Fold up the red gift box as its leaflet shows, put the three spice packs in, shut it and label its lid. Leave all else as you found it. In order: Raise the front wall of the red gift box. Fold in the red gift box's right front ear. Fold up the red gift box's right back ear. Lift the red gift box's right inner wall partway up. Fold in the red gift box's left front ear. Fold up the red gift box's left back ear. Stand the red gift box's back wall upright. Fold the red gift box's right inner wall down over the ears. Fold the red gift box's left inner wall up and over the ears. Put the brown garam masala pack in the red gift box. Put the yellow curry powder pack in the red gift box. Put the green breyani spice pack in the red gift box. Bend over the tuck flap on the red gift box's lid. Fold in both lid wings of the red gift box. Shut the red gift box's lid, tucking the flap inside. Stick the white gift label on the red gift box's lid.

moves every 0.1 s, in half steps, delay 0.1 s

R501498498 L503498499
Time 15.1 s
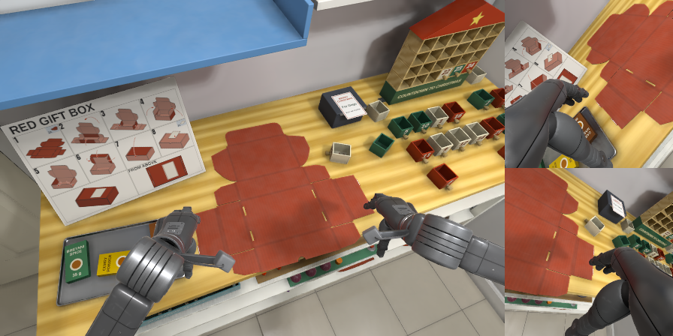C556 R574665323500600500499500600096t515488623i521606624m504606625r487607622l472604602e645647280 L468657308500600500501500400096t515512623i521394624m504394625r487393622l472396602e430655234

R502492496 L502492496
R502480496e504468491 L503478495502500501500e504492502
R503464495502500501500e508442484 L503462495e507480503
R503448495e506430478 L503450495e511470505
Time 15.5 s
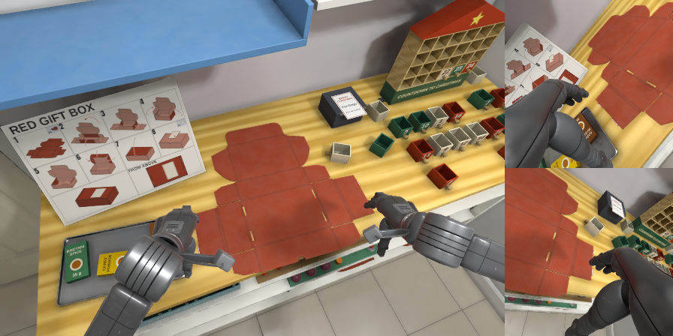C556 R573661323500600500499500600096t515488623i521606624m504606625r487607622l472604602e646641278 L468653308500600501501501400096t515512623i521394624m504394625r487393622l472396602e431653234

R503444495e500432480 L503444495e512464508
R503446499e500434482 L501446498e511462505
R503458499e499446484 L503456499e508466502
R503460499e499450484 L502460501e507466499
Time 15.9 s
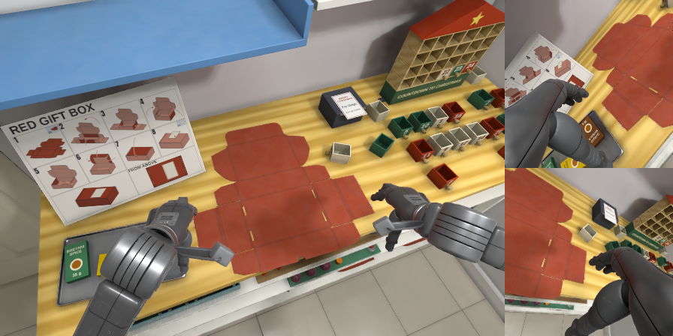C556 R573651322500600500499500600096t515488623i521606624m504606625r487607622l472604602e646627274 L468643308500600501501501400096t515512623i521394624m504394625r487393622l472396602e433646236

R503454499e499446484 L503454499e507462499
R503458499e498448486 L504456497e506462496
R501458498e497448488 L503456499e507462499
R501458498e497448488 L502458501e507462499
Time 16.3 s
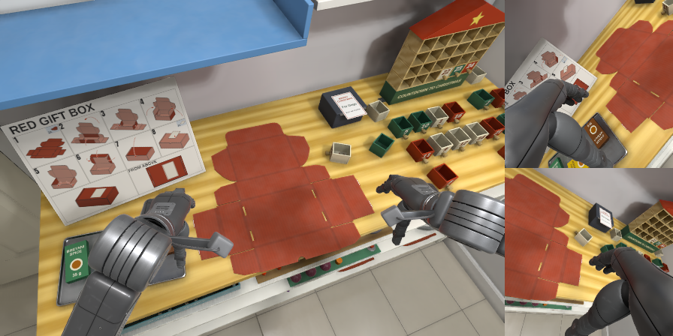C556 R573642322500600500499500600096t515488623i521606624m504606625r487607622l472604602e646616271 L468634308500600501500501400096t515512623i521394624m504394625r487393622l472396602e435637235

R503458499e499450488 L503458499e507462499
R503458499e499448488 L503456499e507462499
R503456499e498446490 L503454499e508462502
R503462499e498450490 L503462499e506466501
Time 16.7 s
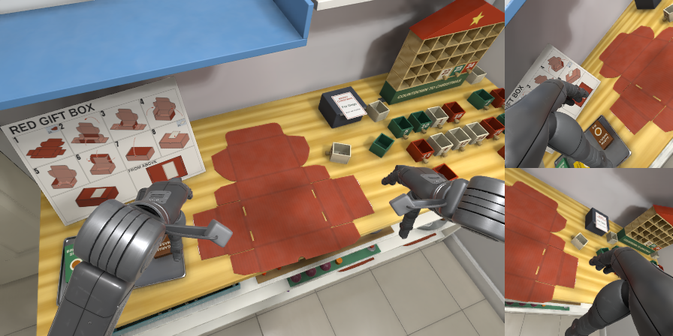C556 R573633323500600500499500600096t515488623i521606624m504606625r487607622l472604602e645605269 L468625308500600501500501400096t515512623i521394624m504394625r487393622l472396602e436629235

R503474499e499460493 L503474499e505474498
Re500476496 Le506492501
R503496499 L503496499500500500500
hold
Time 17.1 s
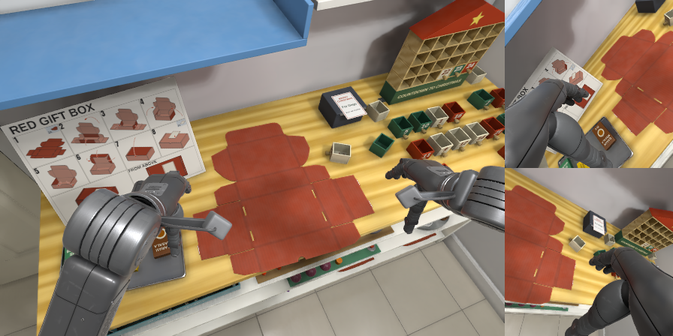C556 R573630323500600500499500600096t515488623i521606624m504606625r487607622l472604602e646599268 L469622308500600501501501400096t515512623i521394624m504394625r487393622l472396602e437626235

R503496499500500500500
hold
R502496496
B503502503
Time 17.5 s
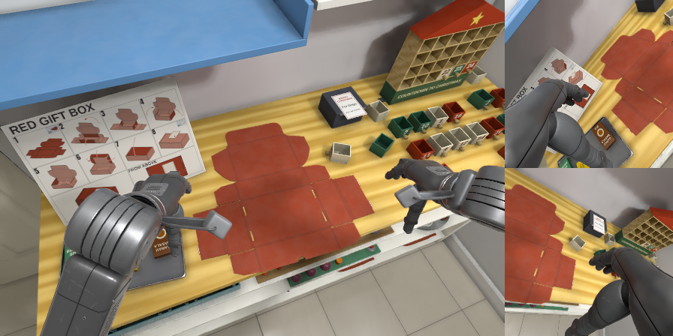C556 R574631323500600500499500600096t515488623i521606624m504606625r487607622l472604602e646600268 L468622308500600500501500400096t515512623i521394624m504394625r487393622l472396602e438627236

B511508513
B523518527
L495502506498500499500 B534527540
B541533547
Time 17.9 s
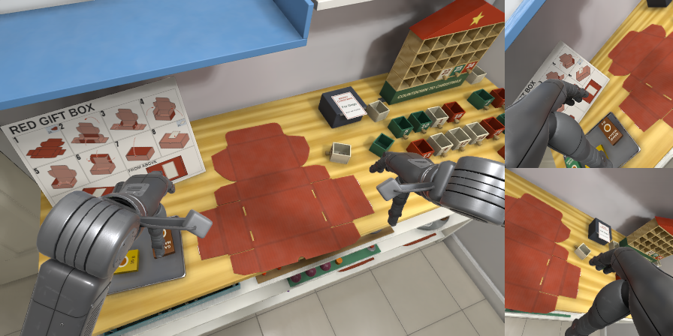C556 R558630331500600501492499600096t515488623i521606624m504606625r487607622l472604602e633600282 L455621309500600501508501400096t515512623i521394624m504394625r487393622l472396602e428627235

B543535550
B540532547
B531525537
L512488487 B520516524
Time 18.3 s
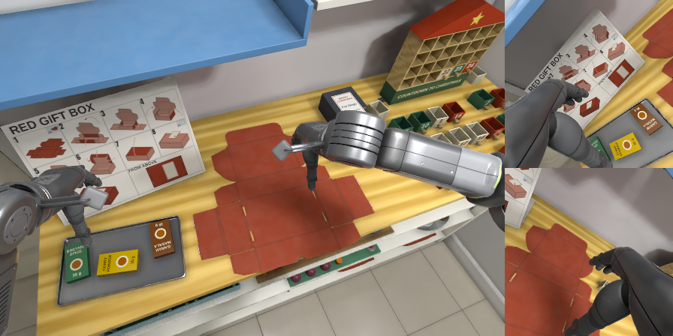C556 R521631348501600500478501598096t515488623i521606624m504606625r487607622l472604602e605599308 L422623312501600499521499402096t515512623i521394624m504394625r487393622l472396602e408627233

hold
hold
hold
hold
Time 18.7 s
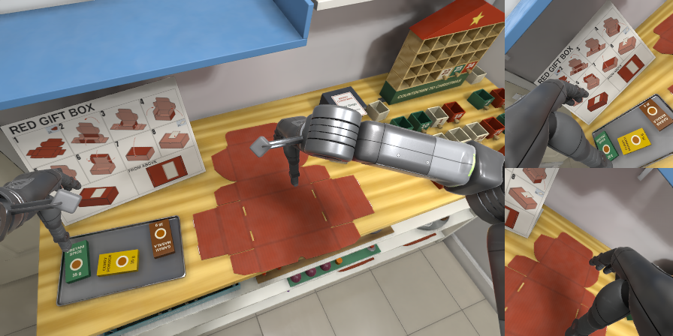C556 R520630347500600501477499597096t515488623i521606624m504606625r487607622l472604602e603599310 L421621309500600500523500403096t515512623i521394624m504394625r487393622l472396602e406626232

hold
hold
hold
hold
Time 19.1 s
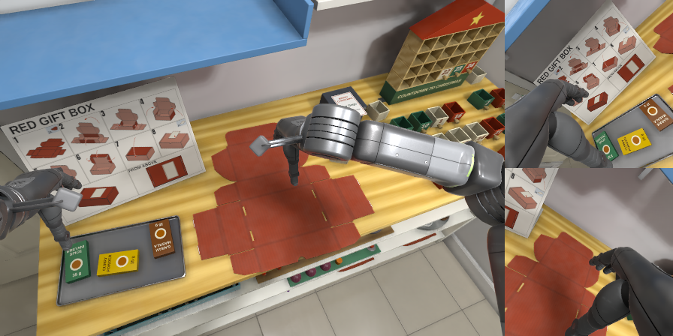C556 R518631348501600500477500597096t515488623i521606624m504606625r487607622l472604602e601600310 L419623310501600500523500403096t515512623i521394624m504394625r487393622l472396602e406627232

hold
hold
hold
E490506
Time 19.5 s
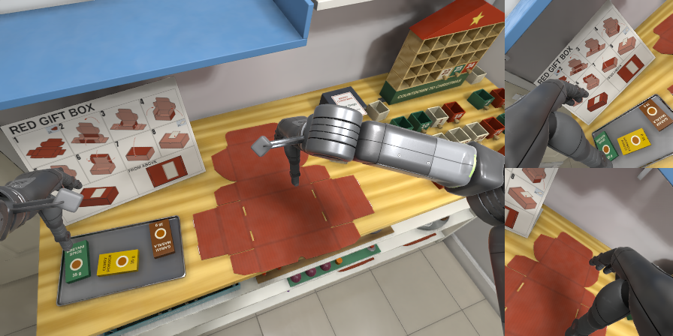C556 R519630348500600500477500597096t515488623i521606624m504606625r487607622l472604602e602599310 L420622310500600500523500403096t515512623i521394624m504394625r487393622l472396602e406627232

E464521
E431541
E405557
E397562
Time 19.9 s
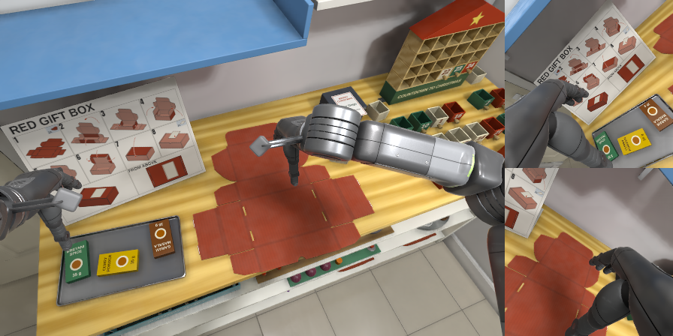C556 R519631348500600500477500597096t515488623i521606624m504606625r487607622l472604602e601600310 L420622310500600500523500403096t515512623i521394624m504394625r487393622l472396602e406627232

E409554
E440536
hold
hold
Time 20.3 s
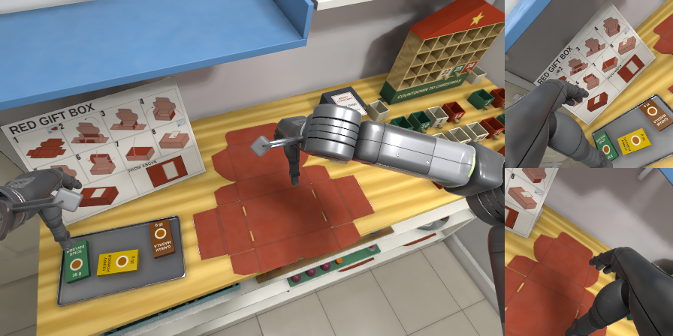C556 R519631348500600500477500597096t515488623i521606624m504606625r487607622l472604602e601600310 L420622310500600500523500403096t515512623i521394624m504394625r487393622l472396602e406627232

hold
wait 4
Ri499500500m500495500r500499500
Ri497500500m500471496r500482501l500495503
Ri496500500m501447477r501452490l503467506
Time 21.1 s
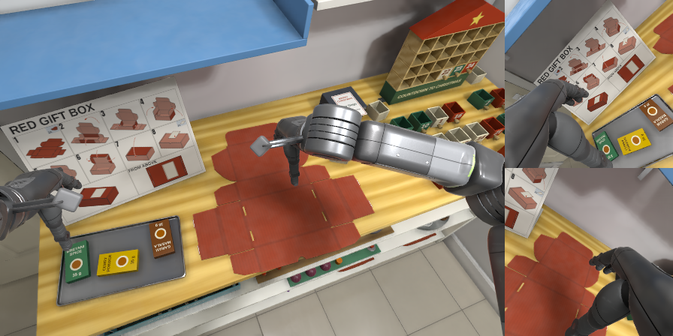C556 R519630348500600500477500597096t515488623i520606624m504602625r487605622l472604602e601599310 L420622310500600500523500403096t515512623i521394624m504394625r487393622l472396602e406627232

Ri495500500m502448460r502438461l507440489
Rm502470456r502458450l507444460
Rr501484463l502472455
Rm500499489r501498481l501495473
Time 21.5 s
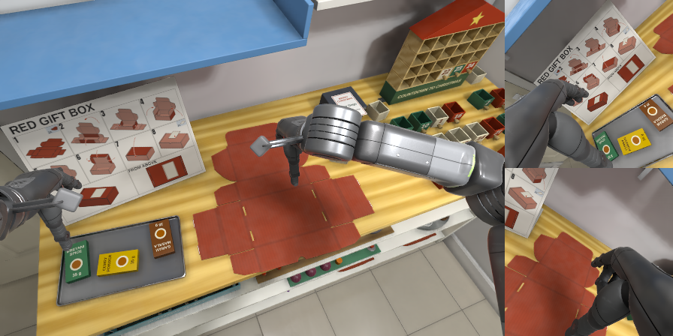C556 R519630348500600500477500597072t515488623i515605624m506544581r489541578l478538579e601599310 L420622310500600500523500403096t515512623i521394624m504394625r487393622l472396602e406627232

Rm500500497
Rr500500495l501500498
Rr500500498l501500498
hold
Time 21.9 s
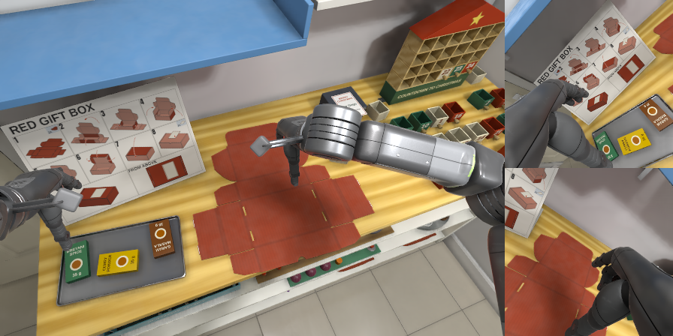C556 R519630348500600500477500597072t515488623i515605624m506544575r490540567l479538563e601599310 L420622310500600500523500403096t515512623i521394624m504394625r487393622l472396602e406627232

Rl500500498 Li501500500r500516501l500505502
Li502500500m501500500r500544493l502529507
Li502500500m502500500r502562465l506557491
Rl500501499 Lr503546448l507557463
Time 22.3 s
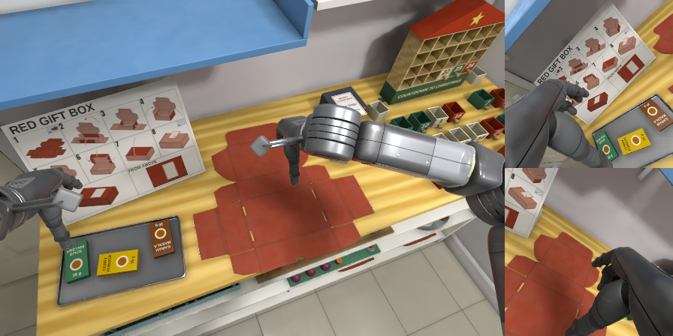C556 R519630348500600500477500597072t515488623i515605624m506544575r490540566l479538560e601599310 L420622310500600500523500403096t515512623i523395624m505394625r488441611l474429608e406627232

Lr502518458l504531455
Lr501503482l501507469
Lr500500497l500500490
Lr500500496l501500495
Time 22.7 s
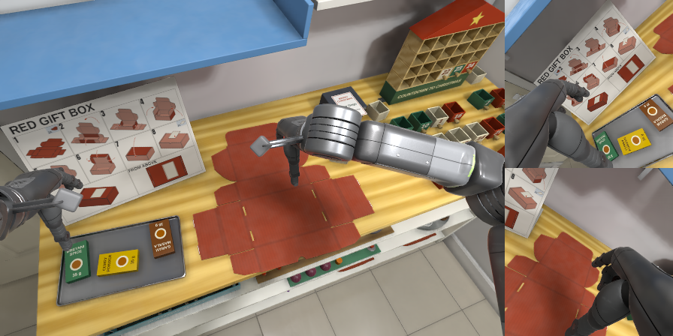C556 R519630348500600500477500597072t515488623i515605624m506544575r490540566l479539560e601599310 L420622310500600500523500403096t515512623i523394624m506394625r490460570l478462563e406627232

hold
L506500501500502500500r500500498l500500498
L515508508496512500500r500500499
L530520521492526501500
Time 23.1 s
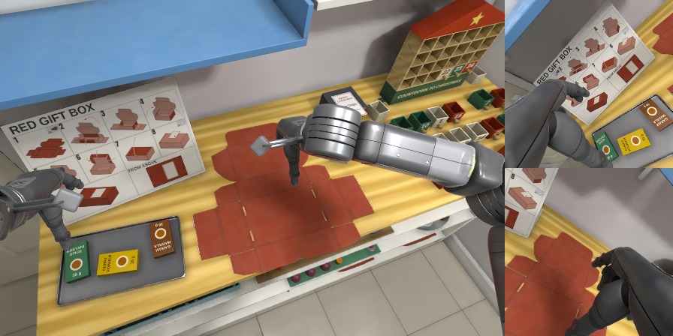C556 R519630348500600500477500597072t515488623i515605624m506544575r490540566l479539560e601599310 L421623311501600499520499402096t515512623i523394624m506394625r490460567l479461560e406627233

L546534535490540501500
L561546545488554501500l500499500e520512540
L577556551488566501500e525512547
L591560554492576499500e532514556
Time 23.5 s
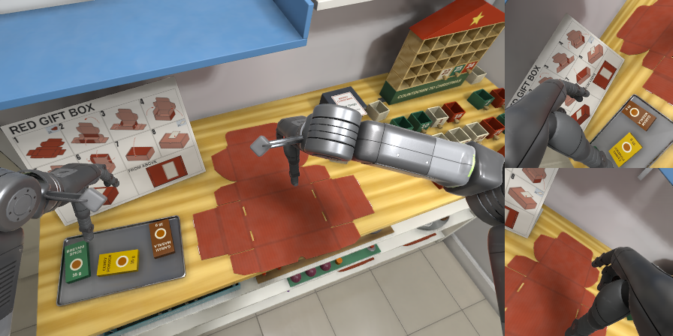C556 R519631348500600500477500597072t515488623i515605624m506544575r490540566l479539560e601599310 L432633320498600490483490402096t515512623i523394624m506394625r490460566l478461560e411629242

L603566555494580495500e540518561
L609566554499582494500e545518563
L609560550505578494500e548516560
L608556544507572493500e548514556
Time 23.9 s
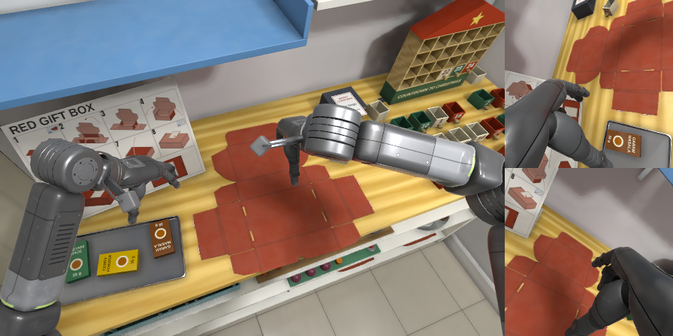C556 R519631348500600500477500597072t515488623i515605624m506544575r490540566l479539560e601599310 L454647331495599491432490428096t515512623i523394624m506394625r490460566l478461560e420633255

L599548535509562491500e545510547
L586540527511552491500e540510539
L568530520511540493500e533508530
L547522513507528495500e524504521
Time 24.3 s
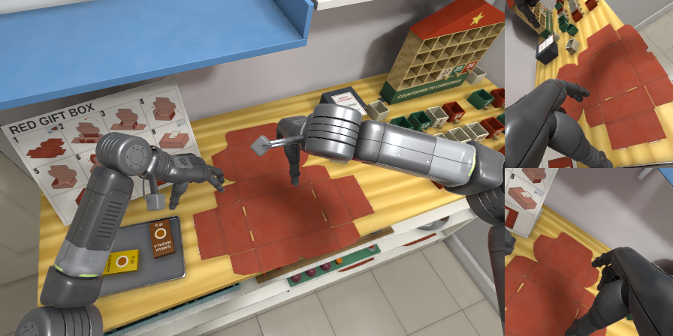C556 R519631348500600500477500597072t515488623i515605624m506544575r490540566l479539560e601599310 L472656338499600498409498459096t515512623i523394624m506394625r490460566l478461560e428634263

L525510507504516496500
L510502501
hold
hold
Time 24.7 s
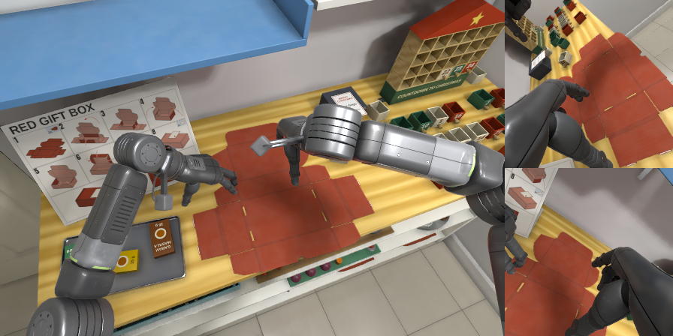C556 R519630348500600500477500597072t515488623i515605624m506544575r490540566l479539560e601599310 L475658339500600500406500465096t515512623i523394624m506394625r490460566l478461560e430635265

hold
hold
L502496496
hold
hold
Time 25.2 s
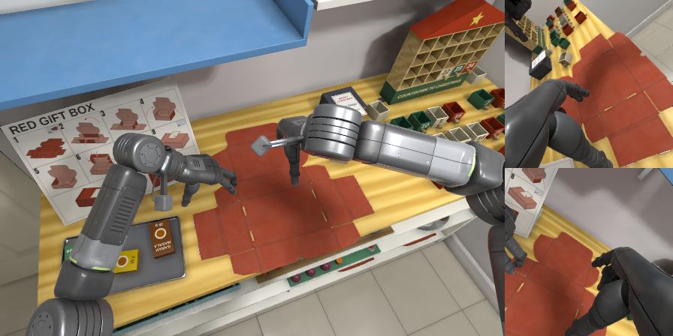C556 R519630348500600500477500597072t515488623i515605624m506544575r490540566l479539560e601599310 L475657339500600500406500465096t515512623i523394624m506394625r490460566l478461560e430635265

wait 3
R498500496500500502500
R493504491495500508500
R484508484490500515500
R475512475483502522500e508514501
R467514466476504532500e510514501
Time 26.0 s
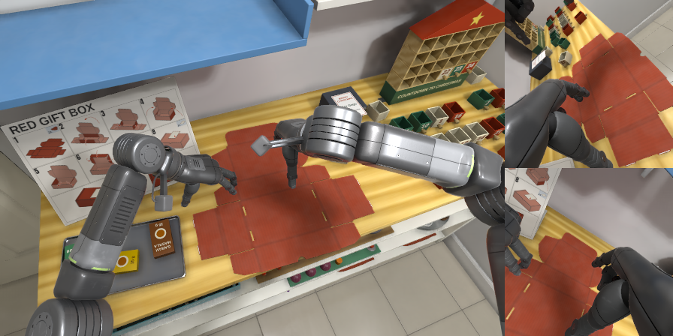C556 R516632346493600495477503597072t515488623i515605624m506544575r490540566l479539560e602602310 L475657339500600500406500465096t515512623i523394624m506394625r490460566l478461560e430635265

R459514455468506539500e514524502
R452510446461508548500e516530502
R446502438452510553500e516536502
R445490432441514560500e516544502
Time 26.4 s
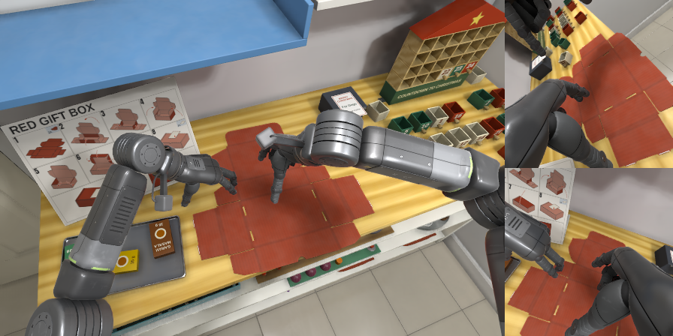C556 R505635335464589473478520595072t515488623i515605624m506544575r490540566l479539560e605607311 L475657339500600500406500465096t515512623i523394624m506394625r490460566l478461560e430635265

R445476430429520563500e518550500
R451456430418524566500e525552497
R461438437408526566500e529552493
R475424451396528565500e529556491
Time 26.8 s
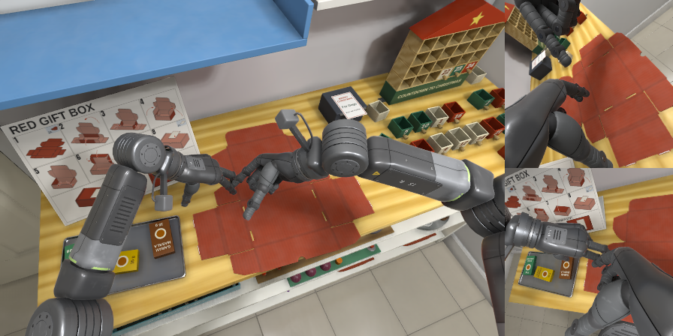C556 R493627320427541446474557578072t515488623i515605624m506544575r490540566l479539560e610617310 L475657339500600500406500465096t515512623i523394624m506394625r490460566l478461560e430635265

R491410471386530564500e534558488
R507404495376530563500e532558485
R526406521368528562500e532560481
R543416545361526559500e535562478 L500496498
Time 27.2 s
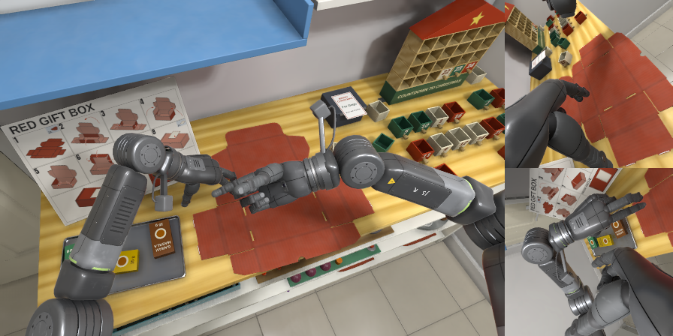C556 R491605317415462464452585523072t515488623i515605624m506544575r490540566l479539560e617628307 L475657339500600500406500465096t515512623i523394624m506394625r490460566l478461560e430635265

R561432565359522559500e535558474
R572454578359520559500
R581482587359518557500
R585510588363516557500
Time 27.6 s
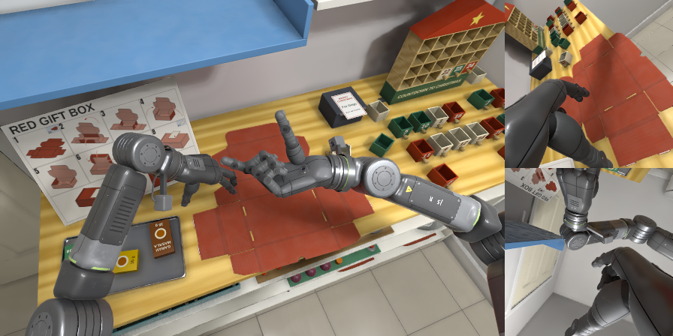C556 R504592334440430538421546460072t515488623i515605624m506544575r490540566l479539560e625638302 L475657339500600500406500465096t515512623i523394624m506394625r490460566l478461560e430634265

R586534582369516556500
R583556569376516553500
R579574553382518549500
R573588534388520546500e531524471
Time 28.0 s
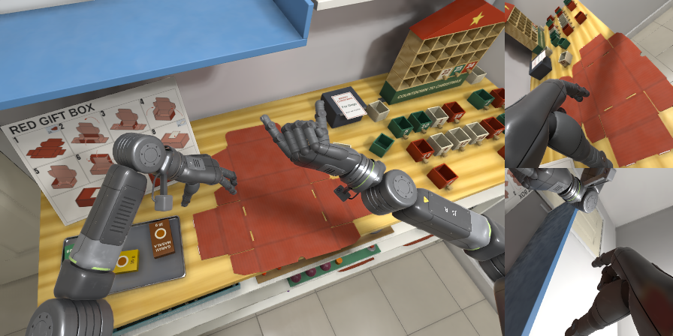C556 R523603353467477592412471462072t515488623i515605624m506544575r490540566l479539560e631646295 L475657339500600500406500465096t515512623i523394624m506394625r490460566l478461560e430635265

R567600515395522541500
R561604499402524534500
R554604482408524528500
R550602467415524523500
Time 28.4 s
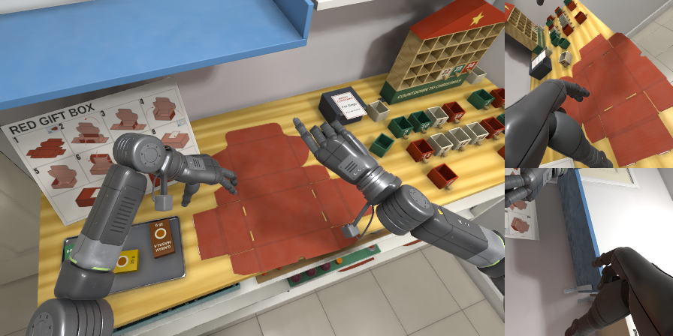C556 R536623356479534592422437505072t515488623i515605624m506544575r490540566l479539560e636649291 L475657339500600500406500465096t515512623i523394624m506394625r490460566l478461560e430635265

R547598455420524517500
R544590446426524512500
R543580442435524509500
R539570442441524506500
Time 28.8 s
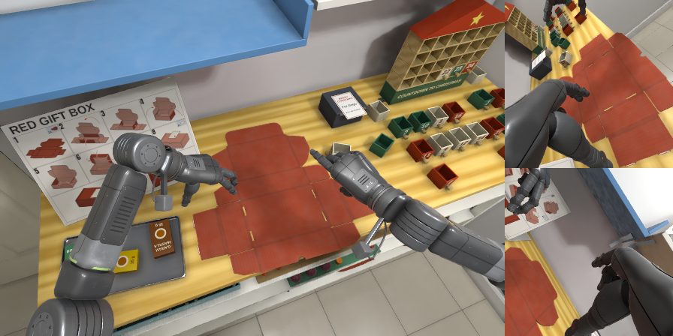C556 R546646347484577561436445553072t515488623i515605624m506544575r490540566l479539560e640651286 L475657339500600500406500465096t515512623i523394624m506394625r490460566l478461560e430635265

R534560443449520503500 L500498498
R530548447458518499500
R527538453466514496500
R520528460472512497500
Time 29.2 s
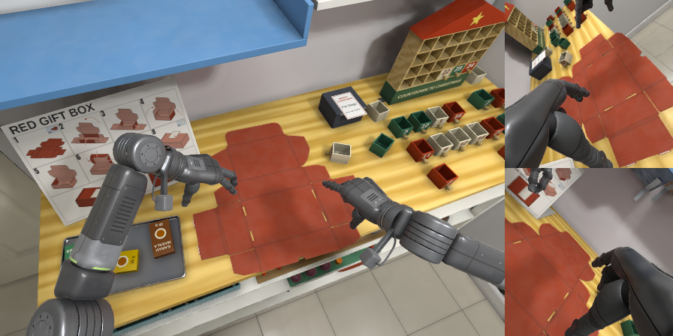C556 R554661332489595528449471581072t515488623i515605624m506544575r490540566l479539560e644651282 L475657339500600500406500465096t515512623i523394624m506394625r490460566l478461560e430635265

R515520469480508498500
R510510479488506499500
R505504489494502499500
hold
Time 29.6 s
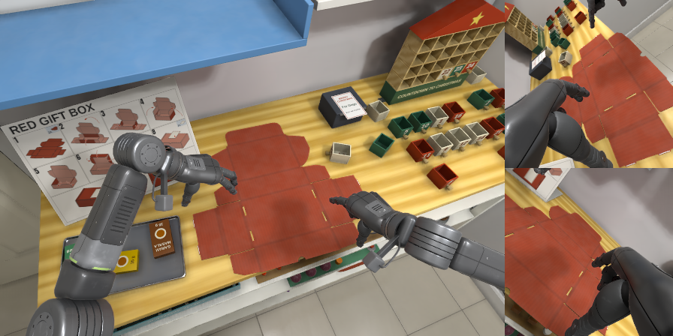C556 R557665327491598516453482586072t515488623i515605624m506544575r490540566l479539560e645651281 L475657339500600500406500465096t515512623i523394624m506394625r490460566l478461560e430635265

hold
hold
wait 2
R498496496
hold
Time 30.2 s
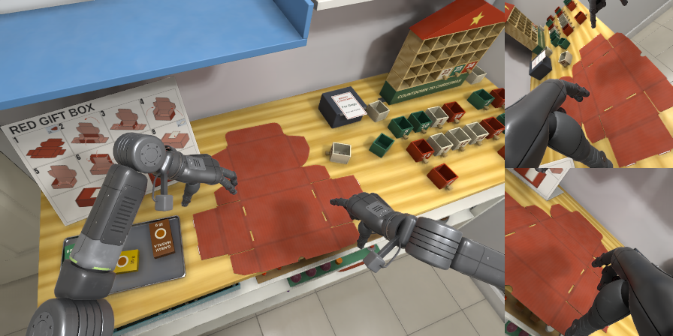C556 R557665326491598515453482586072t515488623i515605624m506544575r490540566l479539560e645651281 L475657339500600500406500465096t515512623i523394624m506394625r490460566l478461560e430635265

hold
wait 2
R475520491t500505502i500489502 L524520505
R450542482500500498500t500510501i500484500 L549542513
R438554479t500510501i500485496 L563556517
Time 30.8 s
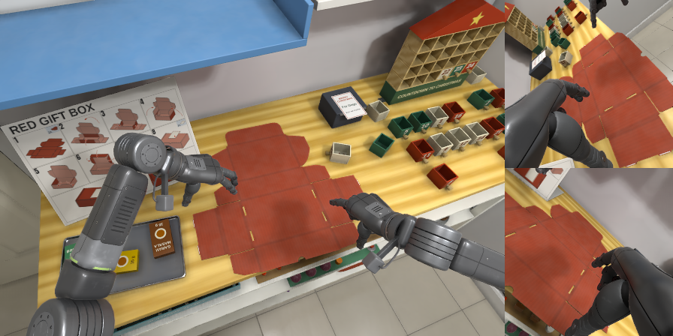C556 R554668325491598515453482586066t515491624i515599625m506544575r490540566l479539560e640655282 L478660340500600500406500465096t515512623i523394624m506394625r490460566l478461560e432637266

R440552481t500511500i500488489 L563554517
R440554479t500510495i501489484 L563554515
R442550480t500512488i500496492 L559550512
R463530486t500512484i500498495 L535530508
